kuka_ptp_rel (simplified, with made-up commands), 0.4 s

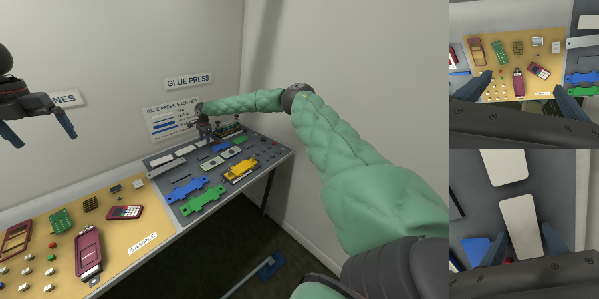R joints 98 32 -115 73 103 -73 -69, 955 -228 23, 0 0 -100, 95 30 0, 62. L joints 109 59 -89 114 106 -101 56, 677 300 322, 0 0 -100, 0 -100 0, 110. Torso joints 579. Base. Camera 146 -32 551, 75 -31 -59, -38 -92 0

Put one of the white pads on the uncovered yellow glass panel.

R: PTP_REL {A1 -0.28, A2 -0.06, A3 -0.09, A4 -0.16, A5 -0.08, A6 0.26, A7 -0.07}
